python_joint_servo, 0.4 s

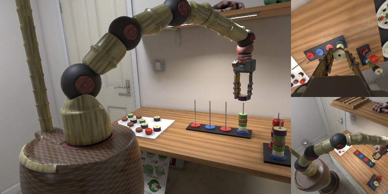R joints 23 48 12 52 0 68 -12, 758 -304 215, 0 1 -100, -18 -98 -1, 44. Torso joints 310. Base. Camera -320 -594 482, 73 65 -23, 65 -76 -8
arm.servo_j([0.398, 0.842, 0.204, 0.911, 0.008, 1.179, -0.216])
arm.gripper.move(0.044)
torso.move(0.310)
base.move(0.000, 0.000, 0.000)

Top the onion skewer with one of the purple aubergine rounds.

arm.servo_j([0.403, 0.853, 0.198, 0.898, 0.003, 1.181, -0.220])
arm.gripper.move(0.043)
